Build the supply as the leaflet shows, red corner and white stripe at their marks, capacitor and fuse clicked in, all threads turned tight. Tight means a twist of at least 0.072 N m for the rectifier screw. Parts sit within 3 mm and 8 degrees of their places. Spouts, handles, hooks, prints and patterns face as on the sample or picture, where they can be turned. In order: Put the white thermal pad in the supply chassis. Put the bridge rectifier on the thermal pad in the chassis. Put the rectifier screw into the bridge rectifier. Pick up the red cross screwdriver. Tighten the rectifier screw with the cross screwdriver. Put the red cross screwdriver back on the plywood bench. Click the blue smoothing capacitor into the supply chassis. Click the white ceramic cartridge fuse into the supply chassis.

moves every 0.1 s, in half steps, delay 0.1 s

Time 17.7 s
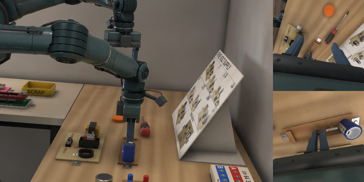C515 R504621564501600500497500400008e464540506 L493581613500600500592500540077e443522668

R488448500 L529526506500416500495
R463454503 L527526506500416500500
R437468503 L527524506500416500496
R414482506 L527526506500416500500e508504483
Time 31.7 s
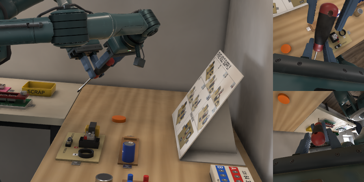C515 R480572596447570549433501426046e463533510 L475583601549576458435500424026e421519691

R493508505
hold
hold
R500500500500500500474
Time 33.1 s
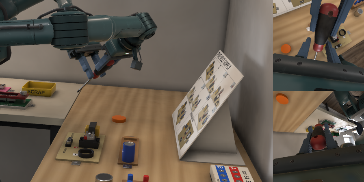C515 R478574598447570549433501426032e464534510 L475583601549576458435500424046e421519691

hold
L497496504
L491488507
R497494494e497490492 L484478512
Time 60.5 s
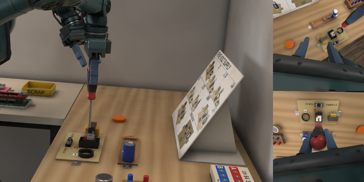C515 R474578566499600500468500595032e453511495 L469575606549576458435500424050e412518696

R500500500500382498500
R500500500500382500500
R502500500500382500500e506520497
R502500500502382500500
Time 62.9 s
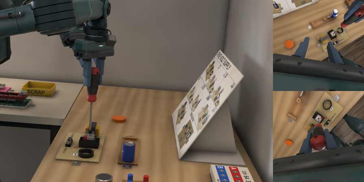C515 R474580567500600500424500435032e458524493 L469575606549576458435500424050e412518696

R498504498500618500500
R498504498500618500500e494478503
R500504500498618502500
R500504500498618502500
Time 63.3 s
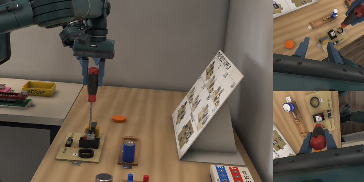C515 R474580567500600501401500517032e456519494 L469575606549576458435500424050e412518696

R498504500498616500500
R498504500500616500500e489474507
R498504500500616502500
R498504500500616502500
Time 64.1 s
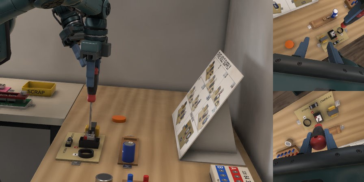C515 R474580567500600500533500594032e453509497 L469575606549576458435500424050e412518696

R500504502500598500500
R500504502498576500500
R500504500500542500500
hold
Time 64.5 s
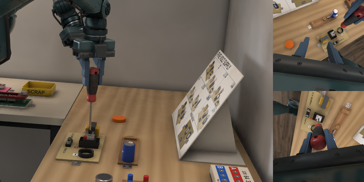C515 R474580567500600500587500549032e450503500 L469575606549576458435500424050e412518696

hold
hold
R500496500500478500500
R500488500500452500500
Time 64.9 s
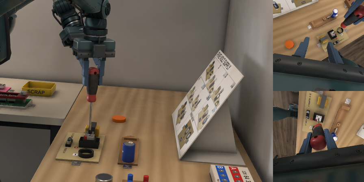C515 R474580567500600500590500544032e450503499 L469575606549576458435500424050e412518696

R500488500500420500500
R500494500500396500500
R500498500502384500500e512526488
R500500498502382500500
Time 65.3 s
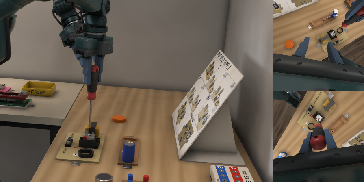C515 R474579567500600500562500578032e451507497 L469575606549576458435500424050e412518696

R500500498502382500500
R502500500500382500500
R502500500500382500500e509522495
R500498500502382500500
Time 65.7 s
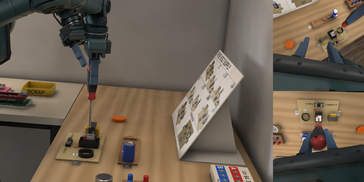C515 R474579567500600500467500595032e454513495 L469575606549576458435500424050e412518696

R500498500502382500500
R502500500502382498500
R502500500502382500500e506518497
R500500500500382500500
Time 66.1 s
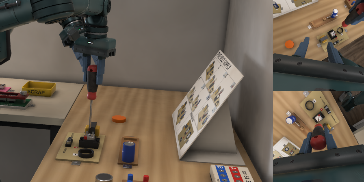C515 R474579567500600501406500535032e456518494 L469575606549576458435500424050e412519696

R500500502500382500500
R500500502500382500500
R500500502502380500500e505516497
R500500500502382500500
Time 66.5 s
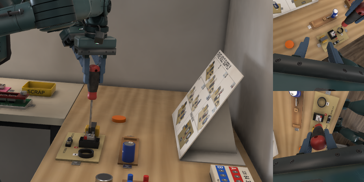C515 R474579567500600500409500459032e458523494 L469575606549576458435500424050e412518696

R498500500500382500500
R498500502500382498500
R498500502500382500500e504514501
R500500500500388500500
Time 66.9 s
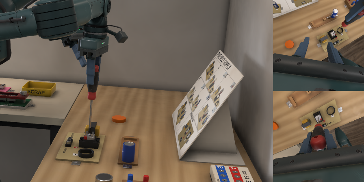C515 R474579567500600500486500401032e459527493 L469575606549576458435500424050e412518696

R500508500502408500500
R500516500502438500500
R500512500500492500500
R500504500500546500500
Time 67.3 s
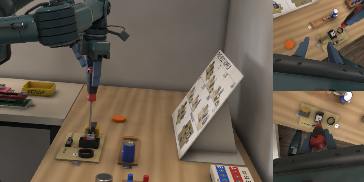C515 R474580567500600501551501414032e459530493 L469575606549576458435500424050e412518696

R500504500500584500500e496484499
R500504500500606500500
R500504500498616502500
R502504500500618502500
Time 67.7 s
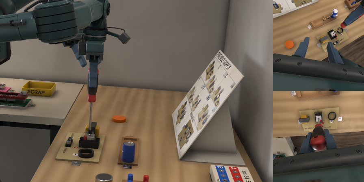C515 R474580567500600501501501400032e459528493 L469575606549576458435500424050e412518696

R500504498500618500500e496482501
R500504498500618500500
R500504498500618502500
R500504500498620502500
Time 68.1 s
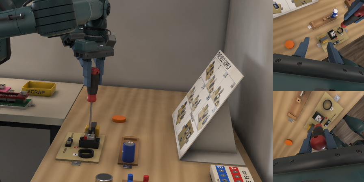C515 R474580567500600501424501434032e458525493 L469575606549576458435500424050e412518696

R500504500498618502500e494478503
R498504500498618500500
R498504500500618500500
R498504500500618500500
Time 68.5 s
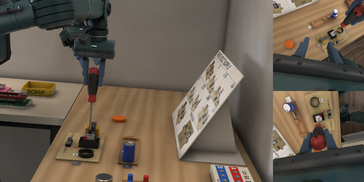C515 R474580567500600500401500516032e457520494 L469575606549576458435500424050e412518696

R500504500500618502500e493476505
R498504500500616502500
R498504500498618500500
R498504502498616500500
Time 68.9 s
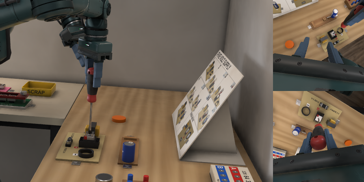C515 R474580566500600500449500586032e455516494 L469575606549576458435500424050e412518696

R500504500500618502500
R500504500500618502500e489474509
R500504502500618500500
R498504502498614500500
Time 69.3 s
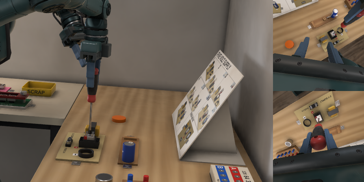C515 R474580567500600501533500594032e453511496 L469575606549576458435500424050e412518696

R500504502500596500500
R500504500500576500500
R500504500500544500500
hold
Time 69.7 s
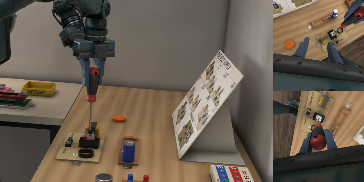C515 R474580567500600500587500549032e451506498 L469575606549576458435500424050e412518696

hold
R500496500500478500500
R500488500500452500500
R500488500502420500500e505512491
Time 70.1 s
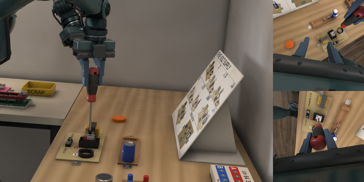C515 R474580567500600500587500549032e451506498 L469575606549576458435500424050e412518696

R500494498502396500500e509520491
R500498498500384500500
R502500498500382500500
R502500500502382500500
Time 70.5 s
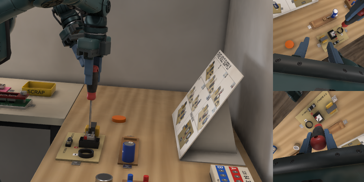C515 R474579567500600500533500594032e453510496 L469575606549576458435500424050e412518696

R500500500502382500500e507520493
R500500500502380498500
R500498500500382498500
R502500500500382500500
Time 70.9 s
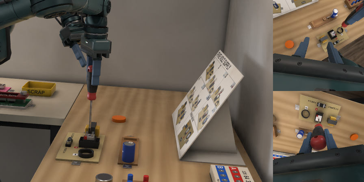C515 R474579567500600500457499590032e455515494 L469575606549576458435500424050e412518696

R502500500500382500500
R500500500502382500500
R500500502502382500500e505516497
R500500502500382500500
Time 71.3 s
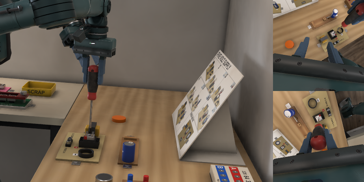C515 R474579567500600500403500523032e457521493 L469575606549576458435500424050e412518696

R500500502500382500500
R500500502500382500500
R500500500502382500500e504516499
R498498500502382500500
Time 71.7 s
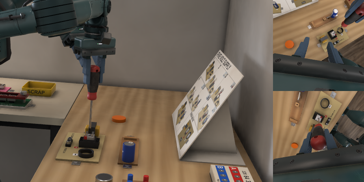C515 R474579567500600500427500431032e458525494 L469575606549576458435500424050e412518696

R498498500500382498500
R500500500500382498500
R500502500500386500500e502512498
R500508500500406500500
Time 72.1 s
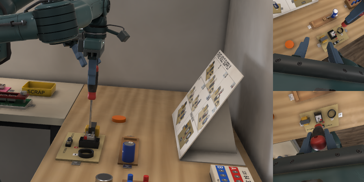C515 R474579567500600500507500400032e459529493 L469575606549576458435500424050e412518696

R498516502500440500500
R498512502500492500500
R500504500500546500500
R502504500500586502500
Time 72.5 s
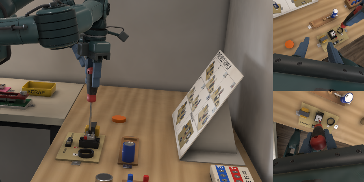C515 R474581567500600500549500413032e460531493 L469575606549576458435500424050e412518696

R502504500500606502500e496486497
R500504500500616500500
R500504500500618500500
R500504498500618500500
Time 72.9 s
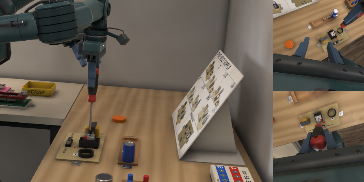C515 R474581567500600500479500402032e459528493 L469575606549576458435500424050e412518696

R502504498500618502500e496482501
R500504498500620502500
R500504500498618500500
R498504500498618500500
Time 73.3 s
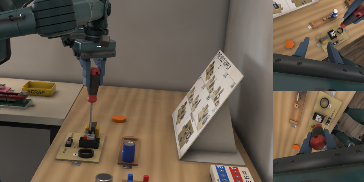C515 R474581567500600501412500453032e458525493 L469575606549576458435500424050e412518696

R500504498500618500500e494480501
R500504498500618500500
R500504500500618502500
R498504500498618502500
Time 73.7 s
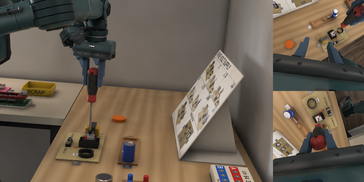C515 R474581567500600501407500537032e457521493 L469575606549576458435500424050e412518696

R498504500498618500500e493476505
R498504500500618500500
R498504500500618500500
R500504502500618502500e491476509
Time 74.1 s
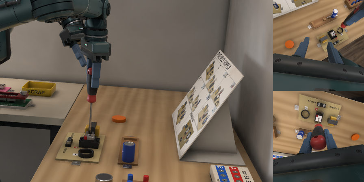C515 R474581566500600500469500595032e456517494 L469575606549576458435500424050e412518696

R500504502500618502500
R500506502498618500500
R498506502500616500500
R500506500500602500500
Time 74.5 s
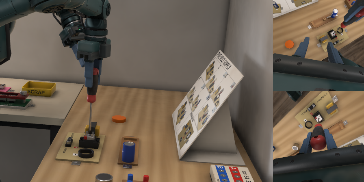C515 R474581567500600500542500591032e454511496 L469575606549576458435500424050e412518696

R500506500500578502500
R502506500500548502500
hold
R500506500
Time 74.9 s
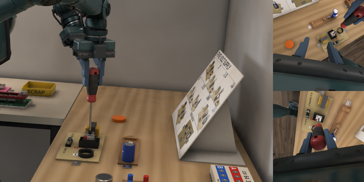C515 R474581567500600500587500548032e452508497 L469575606549576458435500424050e412518696

hold
R500504500500504500500
R500496500502488500500
R498486500502470500500
R498474500500462500500e497494495
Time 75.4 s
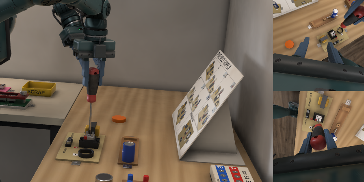C515 R474580567500600500587500549032e452508497 L469575606549576458435500424050e412519696

R500468500500458500500e497494495
R502466500502440500500e499500494
R502466502504422503500
R501466506506412503500
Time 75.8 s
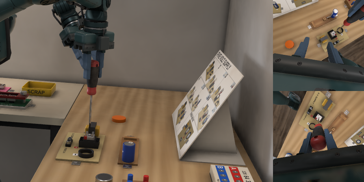C515 R474574567500600501564500577032e452508496 L469575606549576458435500424050e412518696

R500466512508410503500
R503472521512410504500
R506480527514410504500
R507490533516410504500
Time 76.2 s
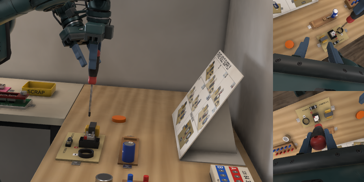C515 R474568569496600504511496599032e454512495 L469575606549576458435500424050e412518696

R507498537520408505500
R505504537524410503500e518536517
R505506535528412502500e518540517
R505508535532412502500e518546515
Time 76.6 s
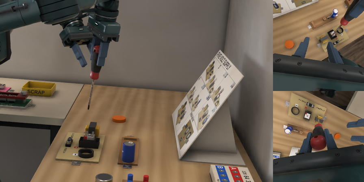C515 R476566577486598513440481578032e458519500 L469575606549576458435500424050e412518696

R505512535536412501500e518550517
R503514537542414500500e514554512
R503514535547416498500
R503512535551420495500
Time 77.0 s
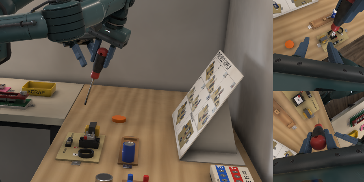C515 R477569585473593526407468517032e462530503 L469575606549576458435500424050e412518696

R503512535557422494500
R503512535562426492500
R503514533562430490500 L502502498500500500495
R502514531552448491500 L509512493
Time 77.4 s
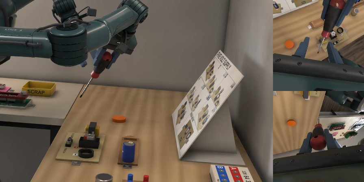C515 R477571592459582539413476458032e464544507 L469575606549576458435500424050e412518696

R503512525535468495500 L514522488500500500497
R502508514519484497500 L518528484
L518528484
L516524486e527500482
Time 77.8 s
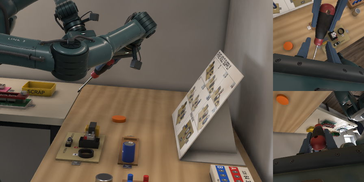C515 R478574598447570549432501426032e464552511 L472579604549576458435500424042e416519694

L512518490
L507512495
L502506498500500500468
hold
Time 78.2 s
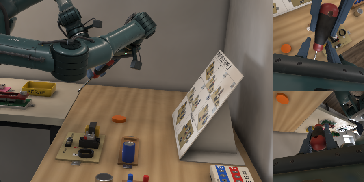C515 R478574598448570549432501426032e464552511 L475583601549576458435500424042e421519691

hold
hold
hold
hold
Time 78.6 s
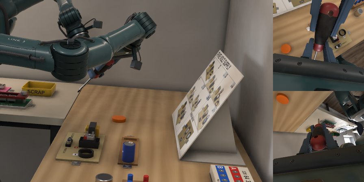C515 R478574598448570549432501426032e464552511 L475583601549576458435500424026e421519691

R500500500500500500520
hold
hold
hold
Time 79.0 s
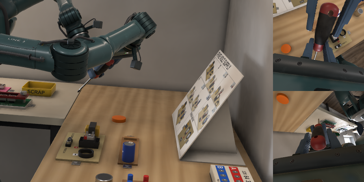C515 R478574598448570549432501426045e464552511 L475583601549576458435500424026e421519691

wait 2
R505496497
R509488491
R516476484
R525466477
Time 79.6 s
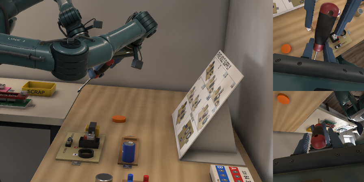C515 R479573597448570549432501426052e464551511 L475583601549576458435500424026e421519691

R532464472 L508502503502492502500
R530468472 L519508507502478502500
R527482465494504501500 L527512512503458505500
R529500450484510500500 L530516518505434509500
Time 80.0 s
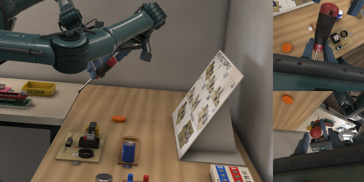C515 R484566592448570549432501426052e464547511 L476584602550577461438500421026e423519690

R529520435474520498500 L529514520505418511500e559482436
R528534429466528497500 L527514522503414510500e559482423
R528540427460532494500 L525514522501412510500e553484425
R526542429461534492500 L523516521499412510500e549494426
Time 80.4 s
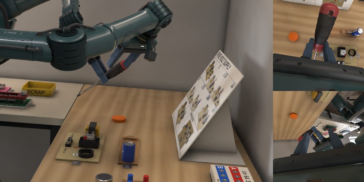C515 R491569578454578543423489437052e464544504 L483587606557582496493500400026e434516677

R524544429465534493500 L522516519497414510500e541502435
R526544427465536491500 L520516517494414511500
R526544429467538489500 L518514515493412509500
R523546435469538488500 L516514514493414507500
